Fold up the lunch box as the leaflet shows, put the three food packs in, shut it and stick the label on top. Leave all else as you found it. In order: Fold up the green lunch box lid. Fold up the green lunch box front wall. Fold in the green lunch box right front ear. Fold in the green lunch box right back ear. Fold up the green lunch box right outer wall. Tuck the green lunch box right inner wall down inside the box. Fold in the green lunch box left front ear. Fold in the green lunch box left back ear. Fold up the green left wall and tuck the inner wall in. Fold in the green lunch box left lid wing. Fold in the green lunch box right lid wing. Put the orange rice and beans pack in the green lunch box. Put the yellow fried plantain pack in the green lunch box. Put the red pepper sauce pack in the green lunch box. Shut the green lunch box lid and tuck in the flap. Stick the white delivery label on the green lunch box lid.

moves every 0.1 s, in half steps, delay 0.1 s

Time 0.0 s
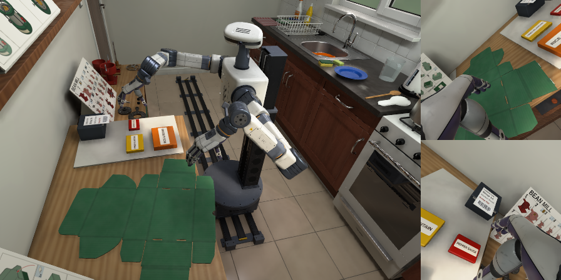C540 R411670512500600500402500482096t515488623i521606624m504606625r487607622l472604602e446641598 L502661411500600500598500518096t515512623i521394624m504394625r487393622l472396602e586668413

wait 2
R500502500
Re499496503 L500502500e506494504
Re499492503 Le509490507
Re499488503 Le513488510
Re499490503 Le513488510
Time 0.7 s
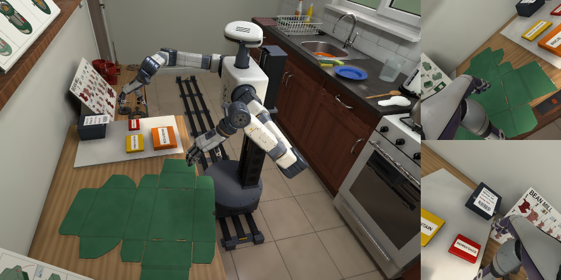C540 R411670512500600500402500482096t515488623i521606624m504606625r487607622l472604602e446640598 L502661411500600500598500518096t515512623i521394624m504394625r487393622l472396602e587667413

Re499486503 Le515484511
R500502500e499486503 Le516480513
Re500484504 Le519478514
Re500482504 Le519476516
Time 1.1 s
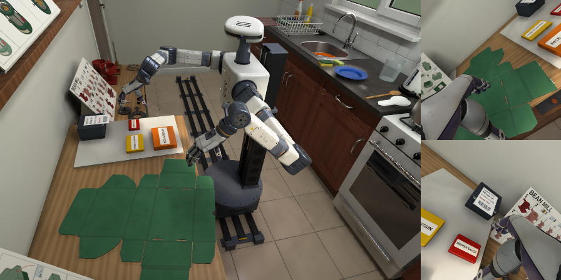C540 R411670512500600500402500482096t515488623i521606624m504606625r487607622l472604602e446636598 L502661411500600500598500518096t515512623i521394624m504394625r487393622l472396602e591662416

Re500480504 Le519474516
Re500480504 Le519474516
Re499482503 Le518476517
Re501480502 Le518472517
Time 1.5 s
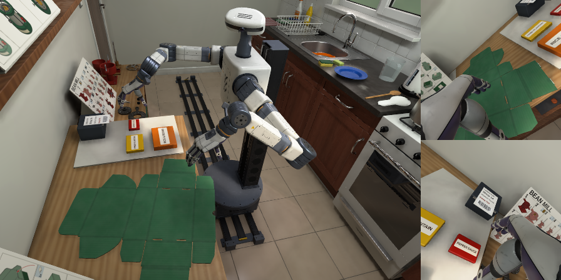C540 R411670512500600500402500482096t515488623i521606624m504606625r487607622l472604602e446633599 L502661411500600500598500518096t515512623i521394624m504394625r487393622l472396602e594658419

Re501478502 Le518470517
Re501480502 Le518470517
Re501480502 Le516470517
Re501478502 Le516466517
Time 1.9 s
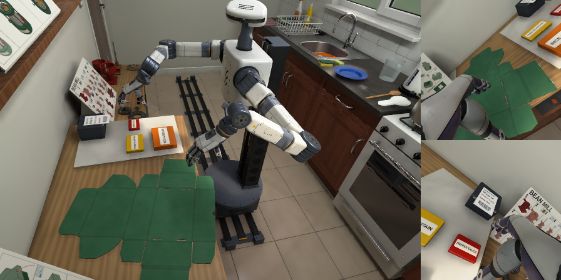C540 R411670512500600500402500482096t515488623i521606624m504606625r487607622l472604602e446629600 L502661411500600500598500518096t515512623i521394624m504394625r487393622l472396602e597652422

Re503476501 Le516466517
Re503476501 L500500500e515464515
R500500500e503478501 Le512464514
Re503480501 Le512468513
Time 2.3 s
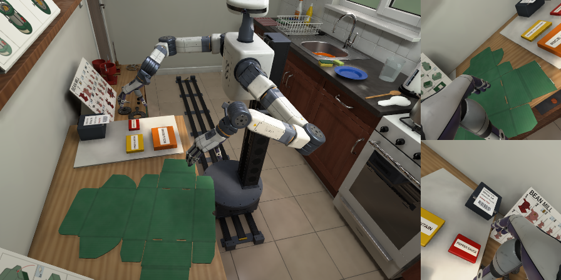C540 R411670512500600500402500482096t515488623i521606624m504606625r487607622l472604602e446624600 L502661411500600500598500518096t515512623i521394624m504394625r487393622l472396602e600645425

Re502484499 Le509474511
Re502488499 Le508480508
R500498500e502490499 L500498500e505484507
R500498500e502492499 Le504488505
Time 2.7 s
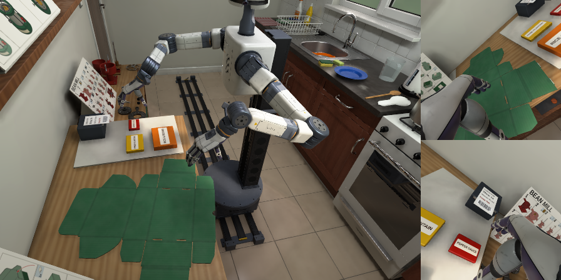C540 R411670512500600500402500482096t515488623i521606624m504606625r487607622l472604602e447620600 L502661411500600500598500518096t515512623i521394624m504394625r487393622l472396602e602639428

hold
hold
hold
hold
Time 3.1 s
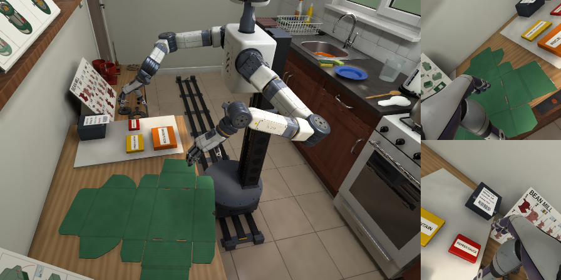C540 R411670512500600500402500482096t515488623i521606624m504606625r487607622l472604602e447620600 L502661411500600500598500518096t515512623i521394624m504394625r487393622l472396602e603638428

B500502500
B500511500
B499525500
B498541500
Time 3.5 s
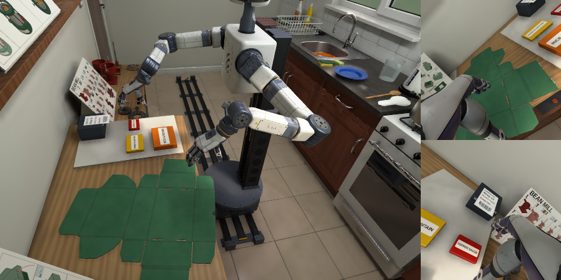C540 R411670509500600499402500482096t515488623i521606624m504606625r487607622l472604602e448620596 L502661408500600500598500518096t515512623i521394624m504394625r487393622l472396602e604638424

B497552500
B497558500
B498560499
B498556499
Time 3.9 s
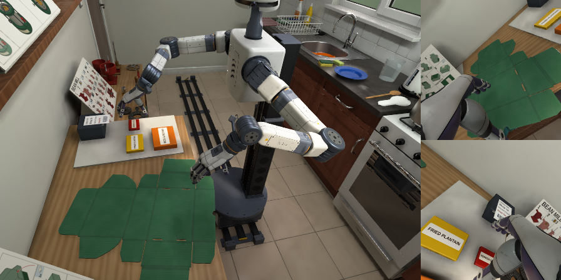C540 R417670485500600500402500482096t515488623i521606624m504606625r487607622l472604602e453620573 L508661384500600500598500518096t515512623i521394624m504394625r487393622l472396602e609638402

B497546500
B498532500
B500515500
B500503505
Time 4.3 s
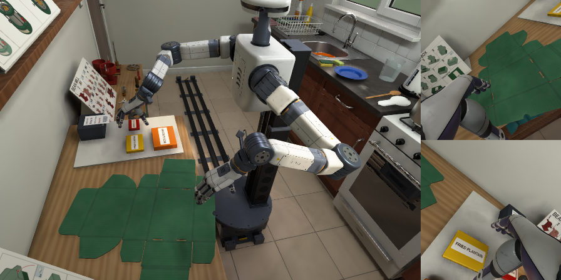C540 R421670470499600501402500482096t515488623i521606624m504606625r487607622l472604602e456620560 L512662369500600501598500518096t515512623i521394624m504394625r487393622l472396602e612638388

B500498516
B500499532
B500500547
B500501559
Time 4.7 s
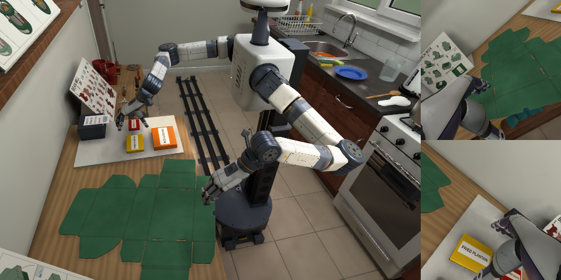C540 R423670461500600500403500474096t515488623i521606624m504606625r487607622l472604602e452620551 L522661367500600500597500526096t515512623i521394624m504394625r487393622l472396602e621638392

B500501568
B500500574
B500500577
B500500575
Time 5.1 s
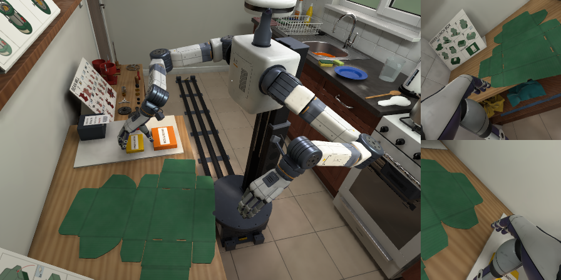C540 R434670435500600500410500457096t515488623i521606624m504606625r487607622l472604602e447620533 L548661361500600500590500543096t515512623i521394624m504394625r487393622l472396602e638638401

B500500570
B500500563
B500500552
B500500538
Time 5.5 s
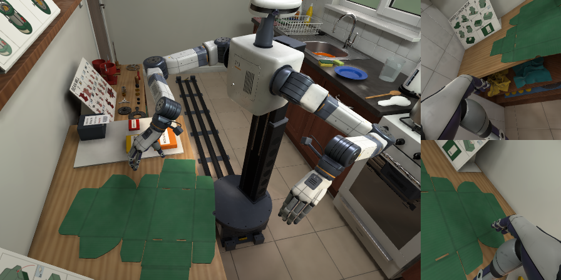C540 R451670410500600500420500440096t515488623i521606624m504606625r487607622l472604602e444620508 L577661359499600500580500560096t515512623i521394624m504394625r487393622l472396602e658638417

B500500522
hold
hold
hold
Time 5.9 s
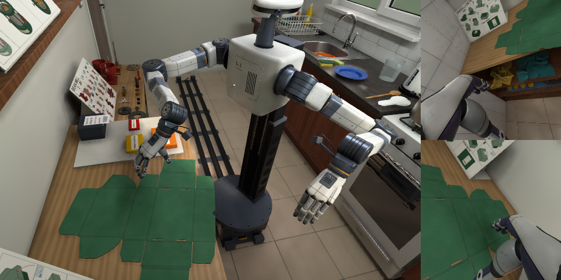C540 R456670404500600500423500436096t515488623i521606624m504606625r487607622l472604602e445620499 L585661360500600500577500564096t515512623i521394624m504394625r487393622l472396602e664638424

hold
hold
hold
E487503
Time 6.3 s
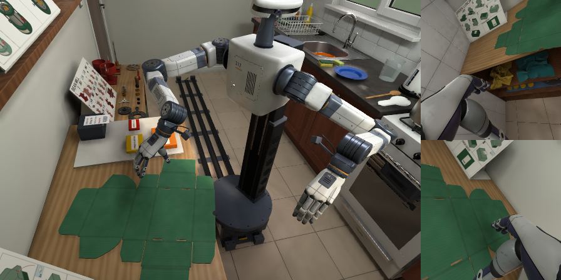C540 R456670404500600500423500436096t515488623i521606624m504606625r487607622l472604602e445620499 L584661360500600500577500564096t515512623i521394624m504394625r487393622l472396602e664638424

E460508
E425515
E393522
E371527
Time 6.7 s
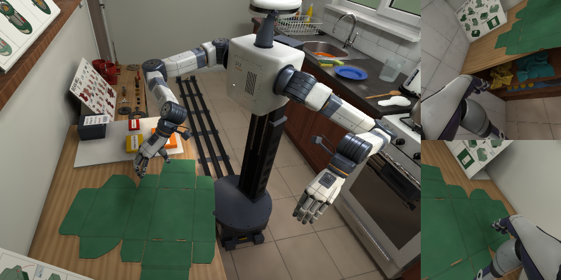C540 R456670404500600500423500436096t515488623i521606624m504606625r487607622l472604602e445620499 L584661360500600500577500564096t515512623i521394624m504394625r487393622l472396602e664638424

E363529
E372527
E396522
E432514
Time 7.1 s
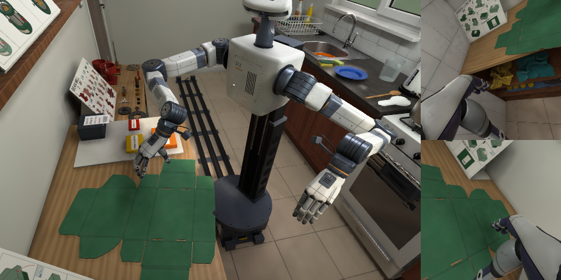C540 R456670404500600500423500436096t515488623i521606624m504606625r487607622l472604602e445620499 L584661360500600500577500564096t515512623i521394624m504394625r487393622l472396602e664638424

hold
hold
hold
hold
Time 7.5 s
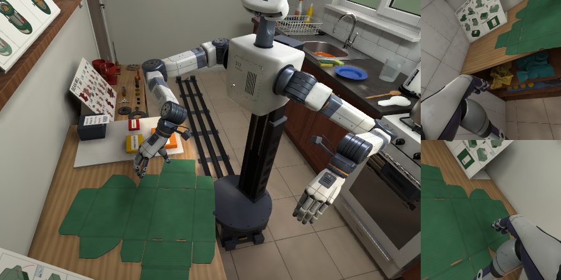C540 R456670404500600500423500436096t515488623i521606624m504606625r487607622l472604602e445620499 L584661360500600500577500564096t515512623i521394624m504394625r487393622l472396602e664638424

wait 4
R504502499499500496500
R511504497497502492500e499496501
R520508494494504486500e499488499
R527508493493506482500e499488499
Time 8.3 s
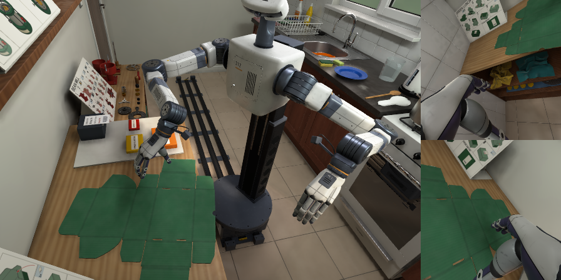C540 R457671404503600499423501437096t515488623i521606624m504606625r487607622l472604602e444620499 L584661360500600500577500564096t515512623i521394624m504394625r487393622l472396602e664638424

R534512491493506476500e500492497
R540512491491510469500e499486499
R545510491490514462500e497480500
R551508491490518456500e497478500
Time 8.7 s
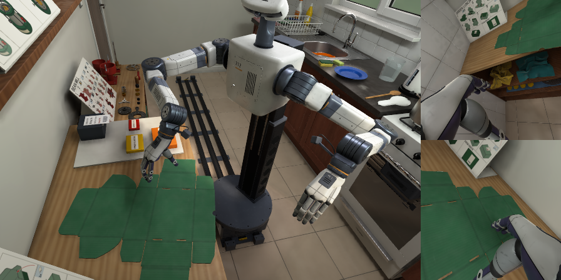C540 R465673402522597492420513441096t515488623i521606624m504606625r487607622l472604602e444616499 L584661360500600500577500564096t515512623i521394624m504394625r487393622l472396602e664638424

R555506493491520452500e497478500
R558502490491526446500e499478499
R558498490493532442500e497478503
R558490490494540435500e496470504
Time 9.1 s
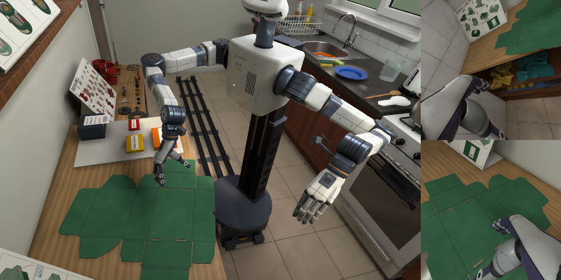C540 R476674400548586482420534451096t515488623i521606624m504606625r487607622l472604602e444613499 L584661360500600500577500564096t515512623i521394624m504394625r487393622l472396602e664638424

R555484490497546429500e496470504
R551474486498554425500e497472503
R547466481503560421500e499470501 Le501490501
R541464481507566414500e500470500 Le501498501
